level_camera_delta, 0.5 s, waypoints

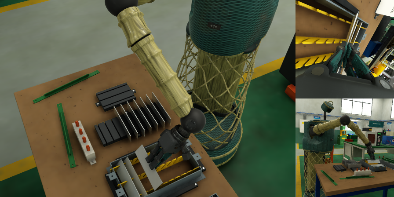R 20 1066 611, -59 76 -26, -68 -65 -34, 2. Base. Camera 1166, 0 76 65, 100 0 0

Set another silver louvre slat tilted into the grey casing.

R480525490500500500498 B500500500
